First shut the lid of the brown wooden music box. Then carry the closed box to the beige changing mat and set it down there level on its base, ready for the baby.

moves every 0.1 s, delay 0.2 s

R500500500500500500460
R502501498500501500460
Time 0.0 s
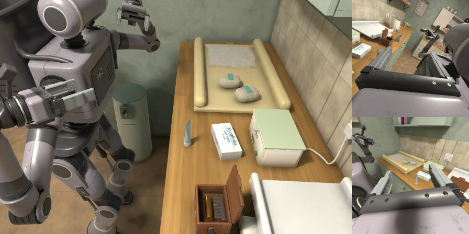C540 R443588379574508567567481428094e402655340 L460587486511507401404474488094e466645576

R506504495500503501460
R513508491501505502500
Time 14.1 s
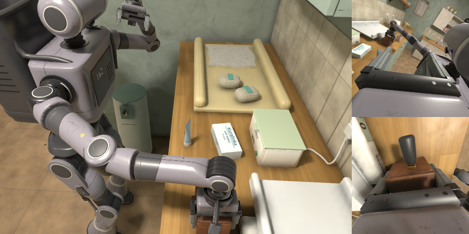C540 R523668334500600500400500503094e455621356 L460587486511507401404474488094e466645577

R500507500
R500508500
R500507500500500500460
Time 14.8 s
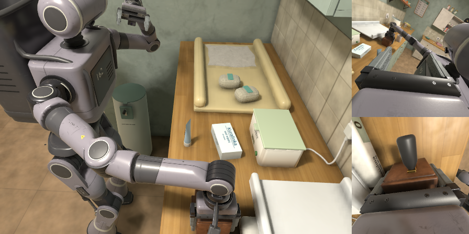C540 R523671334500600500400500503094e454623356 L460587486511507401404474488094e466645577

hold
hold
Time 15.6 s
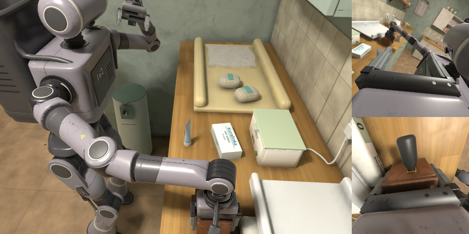C540 R523669333499600499400499503093e455622356 L460587486511507401404474488094e466645577

R500471501
R500485500
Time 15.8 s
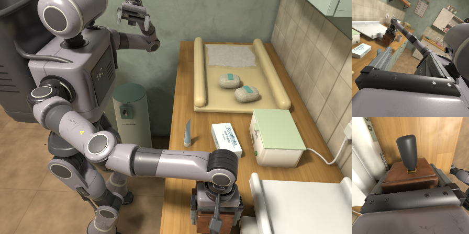C540 R523660334500600499400500503093e455619356 L460587486511507401404474488094e466644577

hold
hold
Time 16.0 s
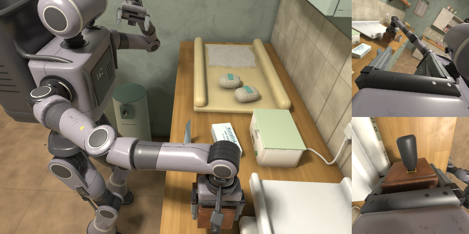C540 R523655334500600499400500503093e456615358 L460587486511507401404474488094e466644577

hold
R499492503 L503501499501499500500
R499486507501498500500 L507502497502497500500
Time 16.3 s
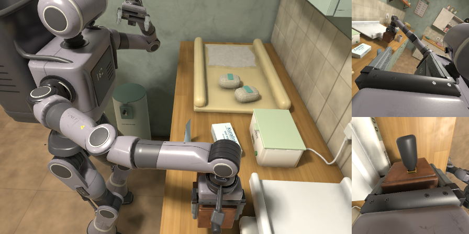C540 R523655334500600499400500503093e457614358 L460587486511507401404474488094e466645577

R500478514501496499500 L513504493503495500500
R500473523501494500500 L518507489505492501500
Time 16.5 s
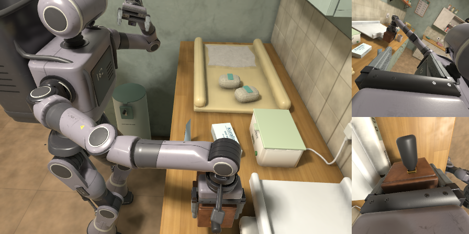C540 R523654334500600499400500503093e457614358 L461587485512508401404474486094e466644577

R500470532501491500500 L523509486506490501500
R501471542501487500500 L525510484507489500500
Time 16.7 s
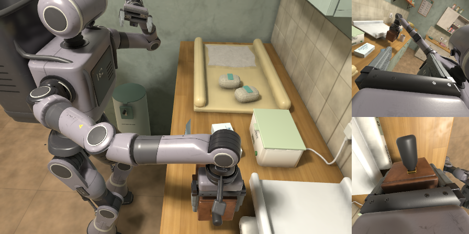C540 R523649338500600500400500499093e456613358 L464588484516510402405474482094e467643577

R500476548501485500500 L526511482508489500500
R501482552501485500500e501493504 L526513480508488501500
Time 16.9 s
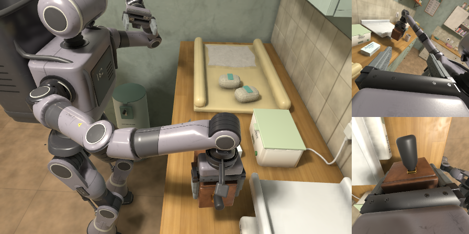C540 R524643345500600500400500492093e456611358 L469590480524515404407475473094e468639577

R501489554500484500500e500487504 L524515480507488501500
R501494556500483501500e502484508 L522516479507488501500
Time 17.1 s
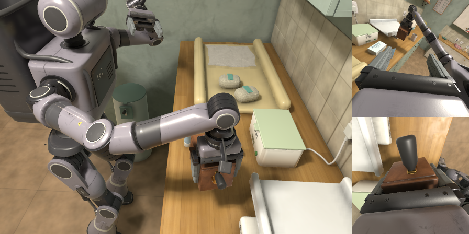C540 R524639355500600500402500480093e456610358 L475592476531521407410476464094e471635575

R500497556501484501500e506485511 L520517479508488501500
R501498557502484501500e506486514 L518519479508488501500
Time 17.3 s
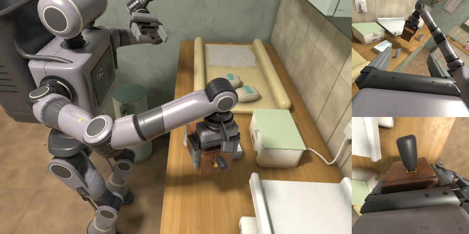C540 R524637367500600499405500469093e456608359 L480596472539526412413477455094e474632571

R501498555501483500500 L515521480508488501500
R501497556501483500500 L513523482508488501500
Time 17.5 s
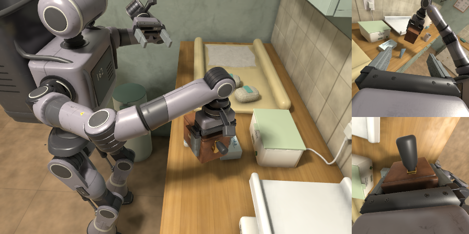C540 R525637379500600499409500458093e457605361 L485599467546531417418480447094e478629566

R502498556501483500500 L511524485507488500500
R502499557500483501500 L509525487507488501500
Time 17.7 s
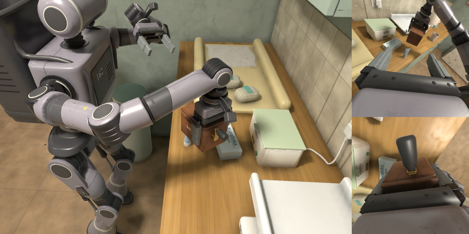C540 R525637390500600499415500447093e459603365 L488604463553536423423482439094e481626561

R501499556500484501500 L507526490508488501500
R501499555501484500500 L507527493508488501500
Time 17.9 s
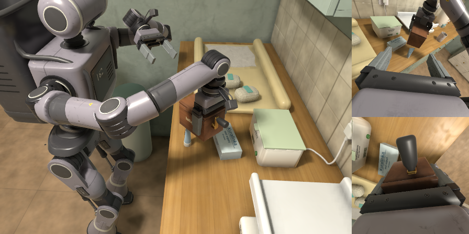C540 R525637402500600500423500437093e462602370 L490610459559540430429486431094e483625555

R501502553501484500500 L508525495508489501500
R501506551500484500500 L511522496507489501500
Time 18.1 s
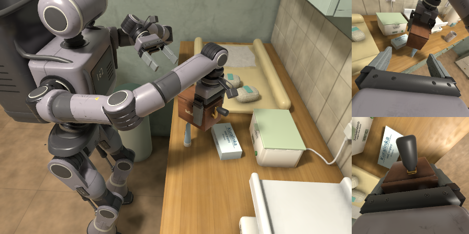C540 R526637414500600499431499428093e466602376 L492615457565545439436489424094e485624550

R501509546500486500500 L513518496507490501500
R501511538501489500500 L513515495506491500500e503491488
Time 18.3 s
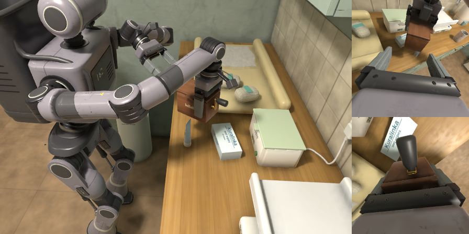C540 R526638425500600499440499420093e468602383 L494620456569549447442493419094e486623545

R500510525501493501500 L510510496504494500500e501488493
R500507514501496501500 L507505498503496500500e501490497
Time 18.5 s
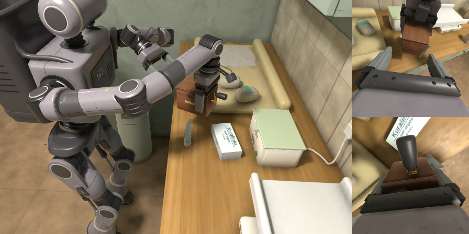C540 R526641435500600499448499415093e470603390 L497624455573551454448497415094e487623541

R500502507500498500500 Le500493499
R499500502500499500500 L500501500
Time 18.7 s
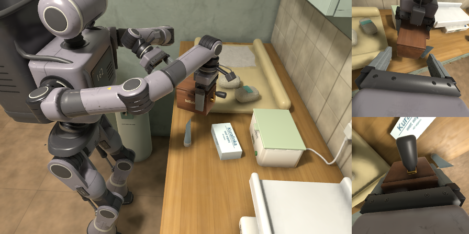C540 R527643439500600500452499412093e472604395 L499626455574552459452499412094e487620540

hold
hold
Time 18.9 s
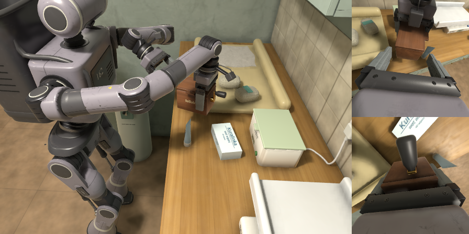C540 R527644440500600499453500412093e472604396 L500626455575553460453500412094e487619539

hold
hold
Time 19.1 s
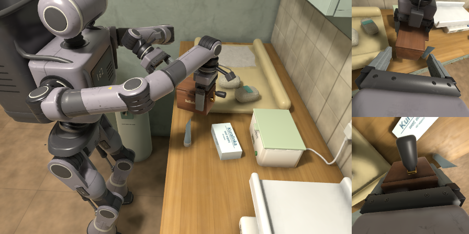C540 R527644440500600500453500412093e472604396 L500626455575553460453500412094e487619539

L502502499
L505504497
R499498500500500501500 L509506495
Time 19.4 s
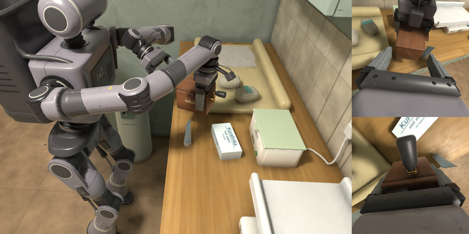C540 R527644440500600500453500412093e472604396 L500626455575553460453500412094e487619539

L511508494
L512509494
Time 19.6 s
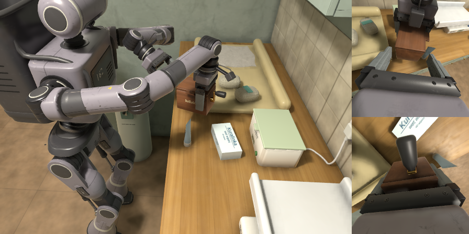C540 R527644440500600500453500412093e472604396 L501627454575553460453500412094e487619539

R500498500 L512509494
L509507495
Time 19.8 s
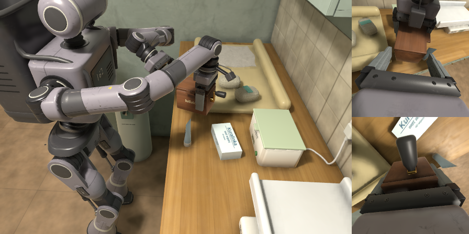C540 R527644440500600499453499412093e472604396 L504629453575553460453500412094e487620539

L505504497
L502501498
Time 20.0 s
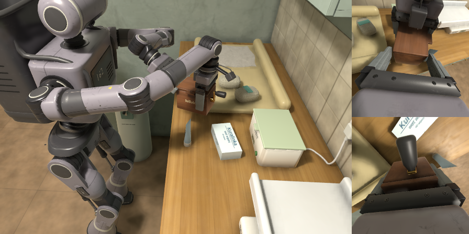C540 R527644440500600499453499412093e472604396 L506631451575553460453500412094e487622539

hold
L500500500
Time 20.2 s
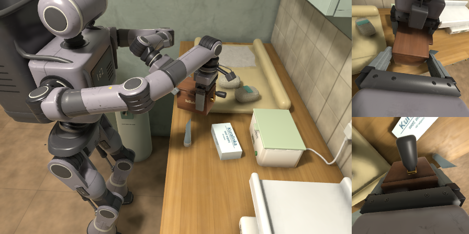C540 R527644440500600499453499412093e472604396 L507632451575553460453500412094e487622539

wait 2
L500500500501499500500
L501501500
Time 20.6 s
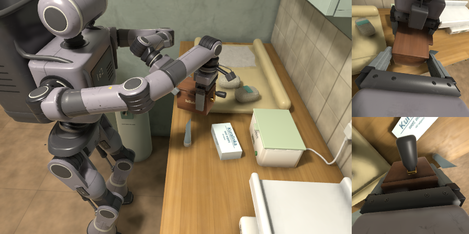C540 R527644440500600499453499412093e472604396 L508632451575553460453500412094e487622539

L502501499
L502501500
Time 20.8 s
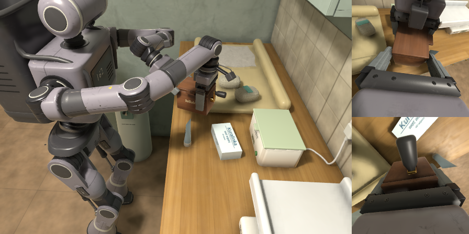C540 R527644440500600499453499412093e472604396 L508632451575553461453501412094e487622539

L501502500
L501502499
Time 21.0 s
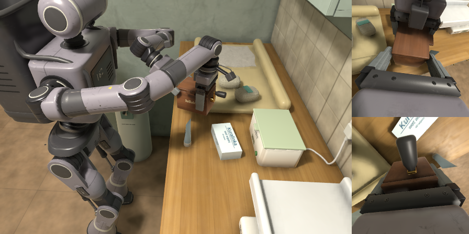C540 R527644440500600499453499412093e472604396 L508632451575553461454501411094e487622538

L502501499
L502501499
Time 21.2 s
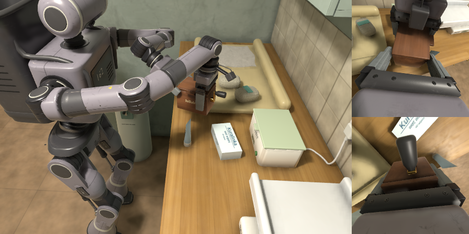C540 R527644440500600499453499412093e472604396 L508633451575553461453501411094e487622539

L502502499
L502502498
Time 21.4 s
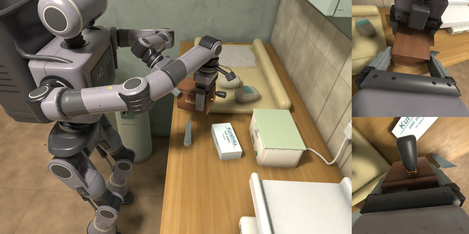C540 R527644440500600499453499412093e472604396 L509633450575553461453501412094e487623538

L503501498
L503501498
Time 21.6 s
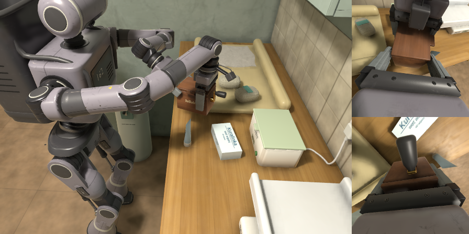C540 R527644440500600499453499412093e472604396 L509633450575553461453501412094e487623538

L504502498
L504503498
